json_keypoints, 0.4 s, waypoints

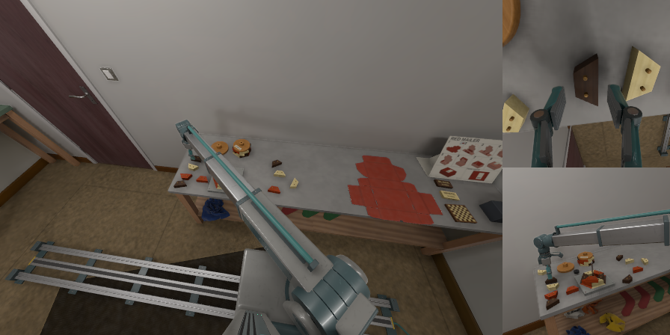R 713 652 57, 0 0 -100, -99 13 0, 51. Base. Camera 28 180 899, 60 8 -80, 14 -99 0
{"arm": {"points": [713.2, 652.1, 177.3, 748.7, 647.5, 57.4, 678.2, 656.6, 57.2]}, "base": [0.0, 0.0, 0.000]}

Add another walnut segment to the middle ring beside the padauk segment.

{"arm": {"points": [713.5, 652.6, 140.3, 749.0, 648.0, 20.4, 678.5, 657.1, 20.3]}}
